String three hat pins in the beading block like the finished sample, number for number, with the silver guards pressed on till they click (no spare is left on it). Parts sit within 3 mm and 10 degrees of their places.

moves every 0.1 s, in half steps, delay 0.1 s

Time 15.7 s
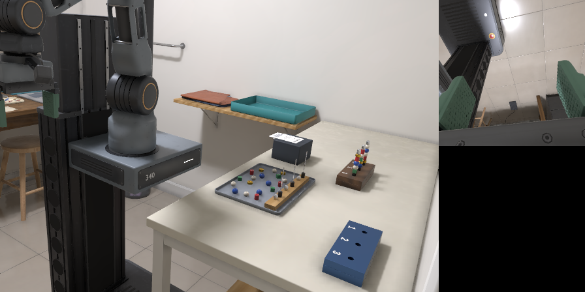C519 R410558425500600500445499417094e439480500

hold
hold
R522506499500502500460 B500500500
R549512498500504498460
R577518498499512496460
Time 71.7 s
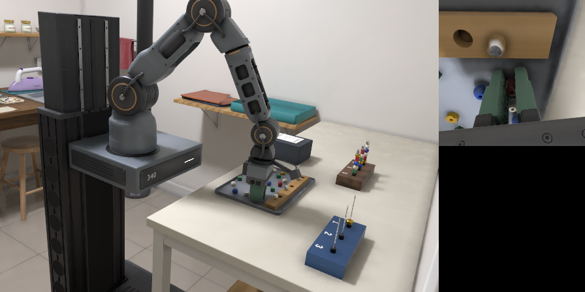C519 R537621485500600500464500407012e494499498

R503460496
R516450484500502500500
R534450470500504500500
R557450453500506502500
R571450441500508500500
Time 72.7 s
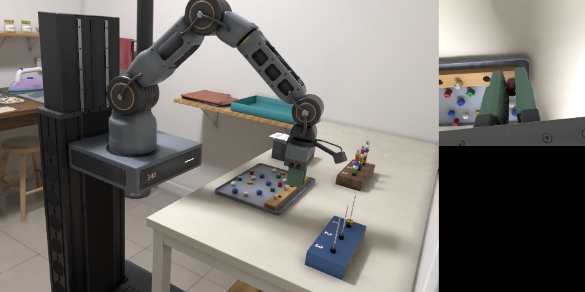C519 R560599466499600500455500411012e495501492

R582462430500510498500
R580466434500508498500
R577470438498508498500
R566482448498508498500
R550496458498506498500
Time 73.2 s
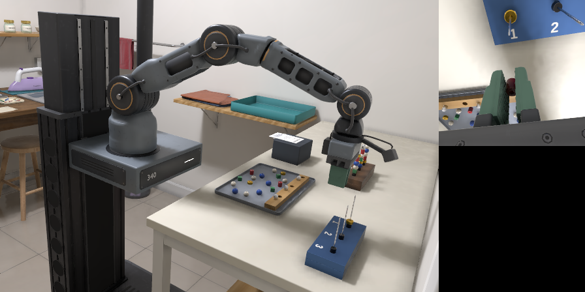C519 R580590448499600501448500415012e506520483

R528502475
R512502489
R502498498500500500500
hold
hold
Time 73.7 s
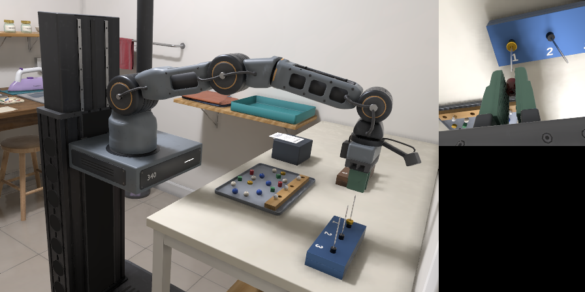C519 R587590442500600500445500416012e511534480

hold
R502504500
R502508500
R500512500
R500512500
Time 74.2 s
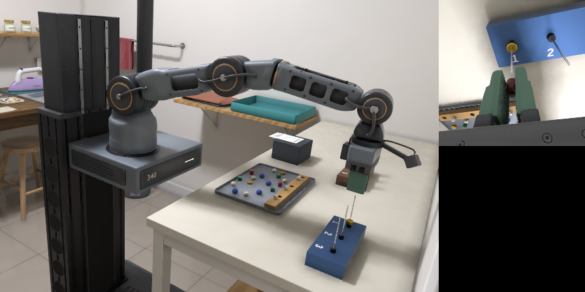C519 R587591442500600500445500416012e512535480

R500512500
R500512500
R500510500
R500510500
R500500500
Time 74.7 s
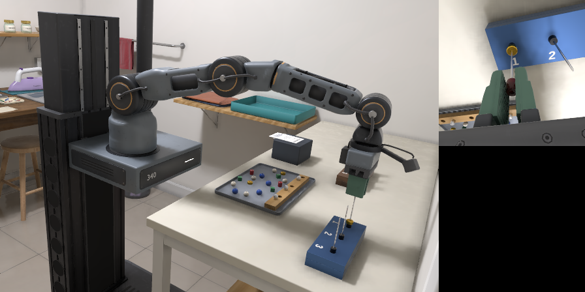C519 R587593442500600500445500416012e512535480

hold
hold
hold
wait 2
R500498500
R500488500
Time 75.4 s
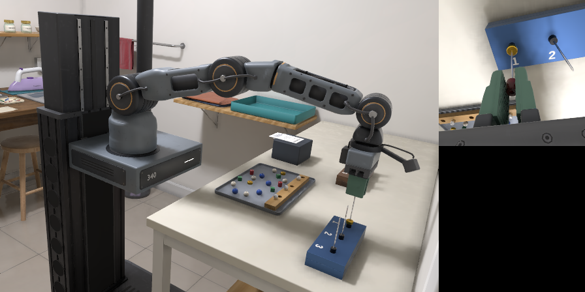C519 R587593442500600500445500416012e512535480

R500476500
R500478500
hold
hold
hold
R500504500
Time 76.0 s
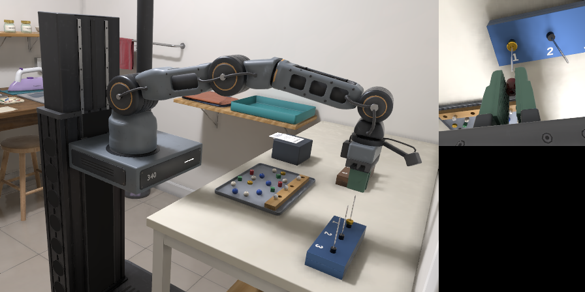C519 R587590442500600500445500416012e511534480

R500508500
R500512500
R498510500
R498512500
R500510500
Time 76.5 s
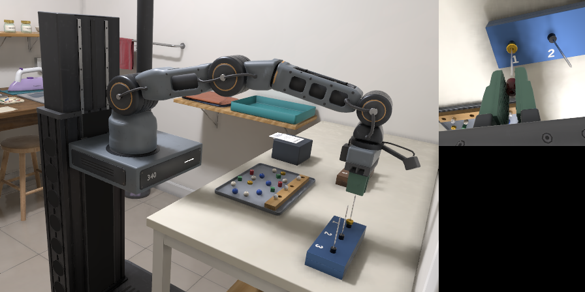C519 R587592442500600500445500416012e511534480

R500512500
R500512500
R500500500
hold
hold
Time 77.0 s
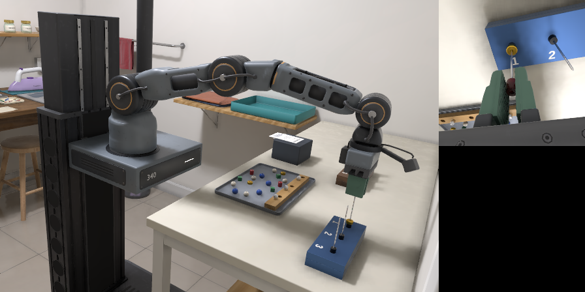C519 R587593442500600500445500416012e512535480

hold
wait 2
R500486500
R500476500
R500478500
hold
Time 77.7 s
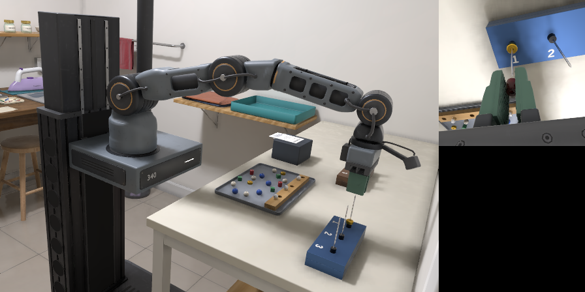C519 R587591442500600500445500416012e511534480

hold
hold
R500502500
R503504496
R504508497
R503510496
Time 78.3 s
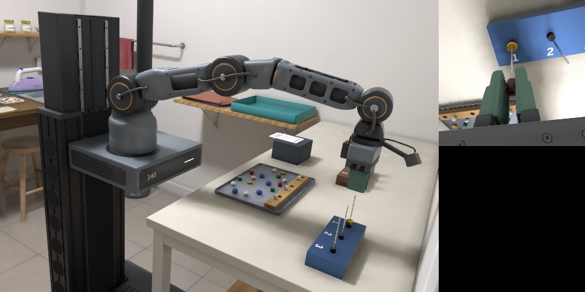C519 R587590442500600500445500416012e512535480

R500512500
R500512500
R500512500
R500512500
R500510500
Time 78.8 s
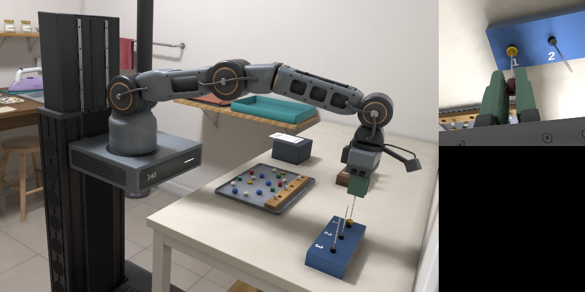C519 R588593442500600500445500416012e512537479

R500506500
hold
R500500500
hold
R500502500
R500516500
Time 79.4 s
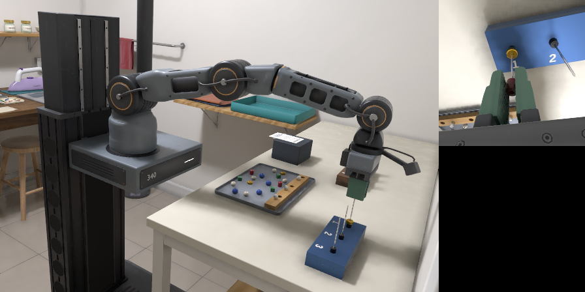C519 R588595442500600500445500416012e512537479

R500532500
R500544500
R500546500
R500546500
R500542498500500500512
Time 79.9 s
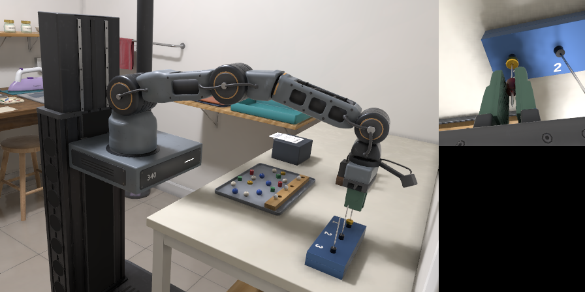C519 R588603442500600500445500416012e513540479

R500528500
hold
hold
R500496500
R500478498
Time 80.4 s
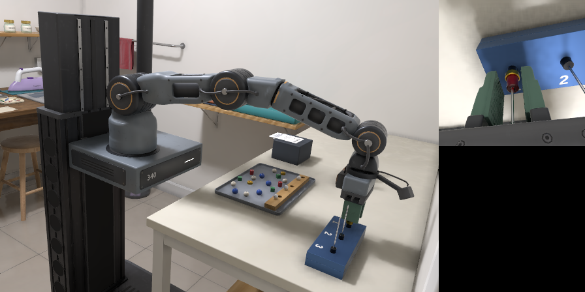C519 R588608442500600500445500416024e513542479

R500452500
R500430500
R498424502
R492438511500496500500
R482460526500488500500
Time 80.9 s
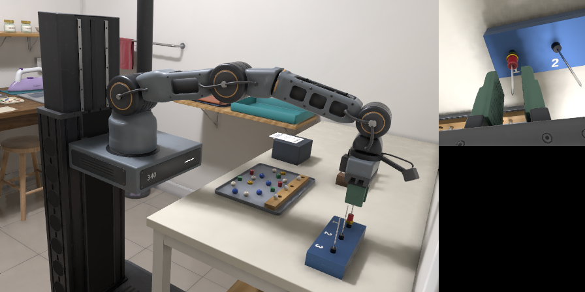C519 R588596442500600500445500416024e512537479

R469482550500478500500
R456498571500470500500
R448510584500464500500
R444516585500462500500
R444522585500462500500
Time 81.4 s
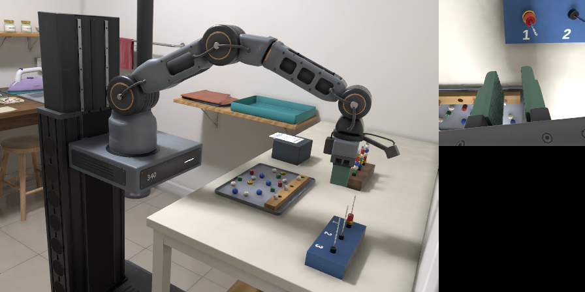C519 R579591456500600500464500407024e505515487

R444524585502464502500
R444526587502464502500
R444526587502462502500
R444526587500462500500
R446528586500462500500
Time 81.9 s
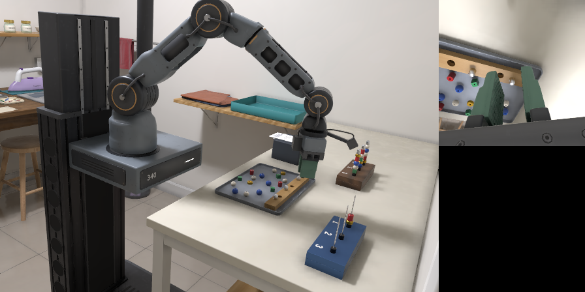C519 R565597478500600500497500400024e497501498

R446532586500462500500
R446532586502464502500
R444534587502464502500
R446534586500462500500
R446538586500462500500
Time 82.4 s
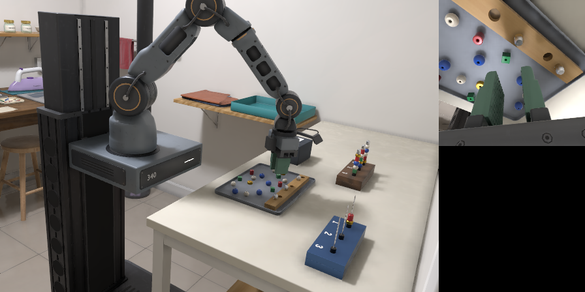C519 R551605501500600500531500405024e491495508

R449540582502464500500
R459538565502472500500
R472534545500480500500
R485522522500490500500
R495508507
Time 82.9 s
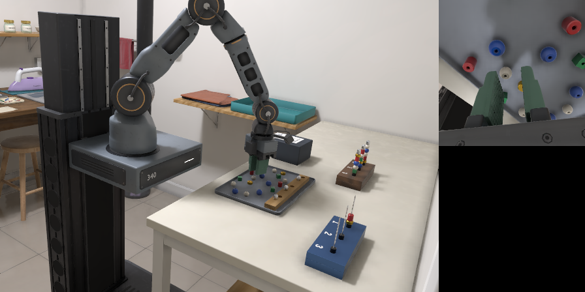C519 R539615519500600500556500417024e491495516

hold
hold
R500514500
R500526500
R500526500
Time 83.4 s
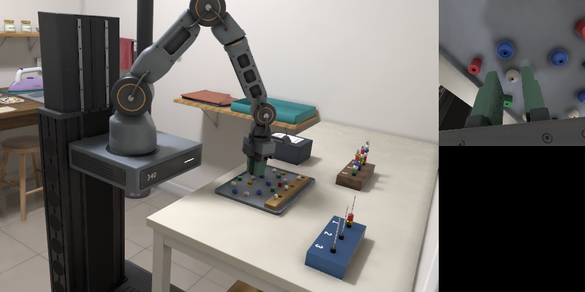C519 R539617520500600500557500418024e492496517

R502516500
R500510500
hold
R500502500
R500500500500500500486
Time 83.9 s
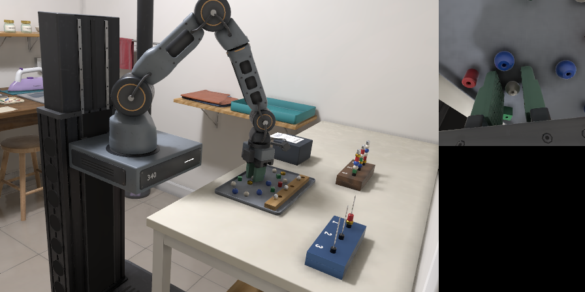C519 R539621521500600500557500418024e495498517

hold
hold
hold
hold
hold
R500496500
